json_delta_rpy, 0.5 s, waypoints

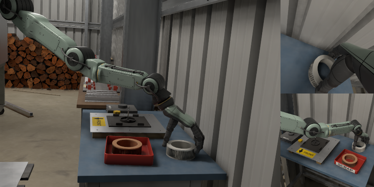R 770 -422 7, 0 0 -100, 94 -35 0, 106, tips 20 -6 149, 27 119 150, 5 119 150, -16 115 145. Base. Camera 403 -1464 401, 18 97 -18, 98 -17 7

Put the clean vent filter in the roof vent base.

{"arm": {"position": {"x": -2.2, "y": 4.5, "z": 80.1}, "rotation": {"roll": -0.1, "pitch": -0.1, "yaw": 0.9}, "grip": 0.79, "thumb": {"thumb_x": 0.2, "thumb_y": 16.3, "thumb_z": 2.5}, "index": {"index_x": -0.8, "index_y": -13.4, "index_z": 2.1}, "middle": {"middle_x": 0.1, "middle_y": -4.0, "middle_z": 0.3}, "ring": {"ring_x": -0.1, "ring_y": 0.6, "ring_z": 0.0}}, "base": {"forward": -0.2, "left": 0.0, "turn_left": 0.0}}
